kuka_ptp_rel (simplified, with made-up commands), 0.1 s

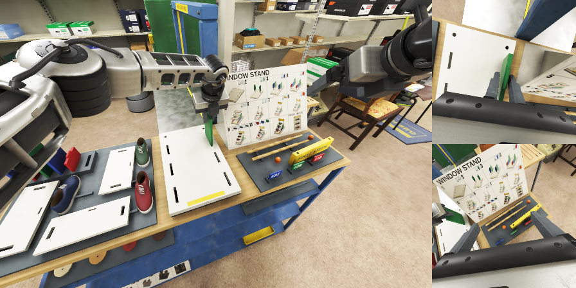R joints 123 72 -101 125 -105 75 56, 467 -279 1181, 68 1 -73, 1 -100 0, 110. L joints 98 1 -112 54 -90 72 74, 613 32 1002, 32 12 -94, 34 -94 0, 19. Torso joints 462. Base. Camera 122 1 1339, 72 0 -69, 1 -100 0

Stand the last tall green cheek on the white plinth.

L: PTP_REL {A1 0.74, A2 0.23, A3 0.25, A4 0.85, A5 0.21, A6 0.56, A7 0.39}
